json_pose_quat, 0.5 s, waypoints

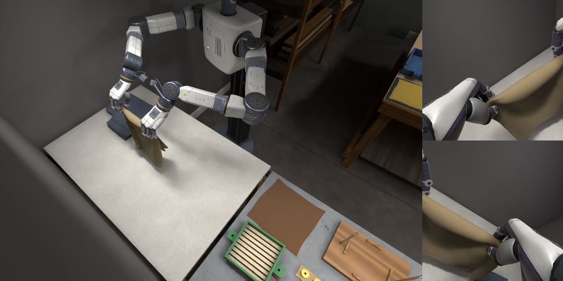R 677 22 293, 9 6 -99, 98 17 10, 3, tips 15 42 122, 18 61 125, 3 60 126, -12 54 122, -28 55 110. L 639 221 293, 13 -12 -98, -98 -17 -10, 2, tips 17 -42 123, 21 -61 126, 3 -58 126, -12 -54 120, -28 -54 109. Base. Camera 792 897 1061, -35 -50 -80, -81 59 -2
{"right": {"position": [0.677, 0.022, 0.293], "rotation": [0.013, 0.642, 0.765, 0.052], "gripper": 0.003, "thumb": [0.015, 0.042, 0.122], "index": [0.018, 0.061, 0.125], "middle": [0.003, 0.060, 0.126], "ring": [-0.012, 0.054, 0.122], "little": [-0.028, 0.055, 0.110]}, "left": {"position": [0.639, 0.221, 0.293], "rotation": [0.006, 0.761, -0.643, 0.087], "gripper": 0.002, "thumb": [0.017, -0.042, 0.123], "index": [0.021, -0.061, 0.126], "middle": [0.003, -0.058, 0.126], "ring": [-0.012, -0.054, 0.120], "little": [-0.028, -0.054, 0.109]}, "base": [0.000, 0.000, 0.000]}

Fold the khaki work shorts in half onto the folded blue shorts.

{"right": {"position": [0.712, -0.047, 0.299], "rotation": [0.045, 0.633, 0.768, 0.084], "gripper": 0.000, "thumb": [0.020, 0.072, 0.106], "index": [0.020, 0.040, 0.117], "middle": [0.004, 0.047, 0.120]}, "left": {"position": [0.669, 0.151, 0.299], "rotation": [-0.030, 0.761, -0.637, 0.117], "gripper": 0.000, "thumb": [0.020, -0.073, 0.106], "index": [0.020, -0.039, 0.117], "middle": [0.004, -0.047, 0.121], "ring": [-0.012, -0.053, 0.120]}}
